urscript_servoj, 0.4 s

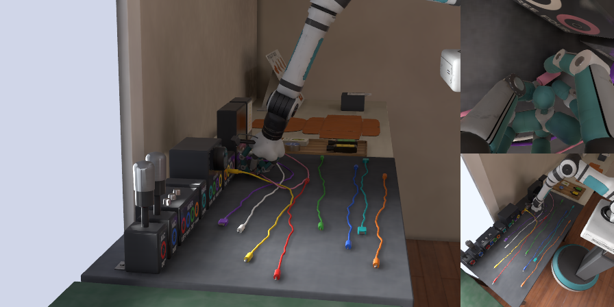R joints -6 66 92 100 -22 18, 672 -31 8, 33 -34 -88, -48 -87 15, 23, tips 0 13 125, 25 -8 146, 16 22 147, 15 -11 103, 22 8 80. Torso joints 813. Base. Camera 359 1984 519, 19 -96 -21, -98 -19 0
servoj([-0.0991, 1.1467, 1.5998, 1.7419, -0.3801, 0.3218])
rq_move(218)
set_thumb([0.000, 0.013, 0.125])
set_index([0.025, -0.008, 0.146])
set_middle([0.016, 0.022, 0.147])
set_ring([0.015, -0.011, 0.103])
set_little([0.022, 0.008, 0.080])
set_torso([0.813])
set_base([0.000, 0.000, 0.0000])

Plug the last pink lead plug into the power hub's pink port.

servoj([-0.1298, 1.1422, 1.5785, 1.9636, -0.4191, 0.2247])
rq_move(200)
set_thumb([0.000, 0.027, 0.102])
set_middle([0.015, 0.022, 0.147])
set_ring([0.012, -0.017, 0.094])
set_little([0.019, 0.006, 0.093])
